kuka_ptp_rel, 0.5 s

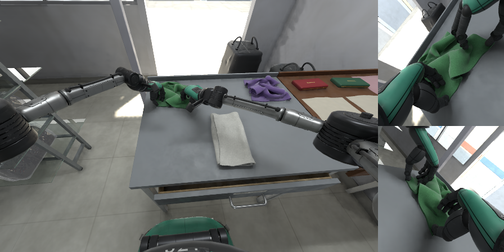R joints 73 37 -82 86 32 -27 45, 652 -45 826, 34 20 -92, 80 46 39, 36, tips 15 22 124, 21 73 126, 4 73 125, -13 74 122, -27 76 109. L joints 85 28 -90 62 80 -40 3, 682 93 816, 3 -2 -100, -84 55 -4, 24, tips 16 -29 124, 21 -67 125, 4 -69 125, -12 -63 121, -28 -65 109. Torso joints 220. Base. Head -5 42. Camera 147 -7 1265, 63 -6 -77, -9 -100 1

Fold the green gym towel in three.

R: PTP_REL {A1 -1.40, A2 3.58, A3 0.90, A4 4.52, A5 -1.38, A6 -0.71, A7 0.89}
R: GRIP(43.3)
R: SET_thumb({thumb_x 0.2, thumb_y -2.2, thumb_z -0.3})
L: GRIP(26.6)
